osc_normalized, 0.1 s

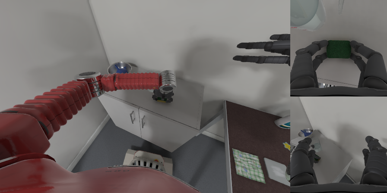R 507 -284 383, 80 49 -35, 53 -85 3, 126, tips 18 -74 147, 18 74 147, -18 74 147, -18 -74 147. L 520 -20 25, 34 -1 -94, -2 -100 0, 53, tips 19 35 147, 18 -34 147, -18 -34 147, -18 35 147. Camera 119 15 535, 60 12 -79, 19 -98 0

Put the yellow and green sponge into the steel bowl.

[0.000, 0.000, 0.000, 0.000, 0.000, 0.000, -1.00, 0.000, 0.000, 0.000, 0.000, 0.000, 0.000, 0.000, 0.000, 0.000, 0.000, 0.000, 0.000, 0.002, 0.000, 0.002, 0.000, 0.000, 0.000, 0.49, 0.000, 0.000, 0.000, 0.000, 0.000, 0.000, 0.000, 0.000, 0.000, 0.000, 0.000, 0.000]
